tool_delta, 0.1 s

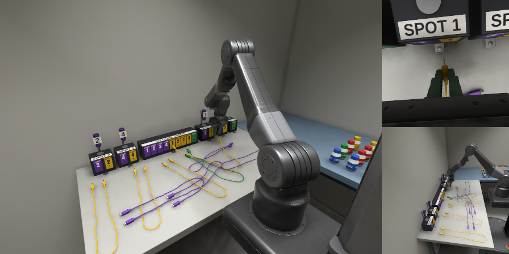R 147 519 1061, -11 98 16, 85 1 52, 11. Base. Camera 585, -1 40 91, 100 2 0

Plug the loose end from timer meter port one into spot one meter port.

R506513518500500499489 B500500500
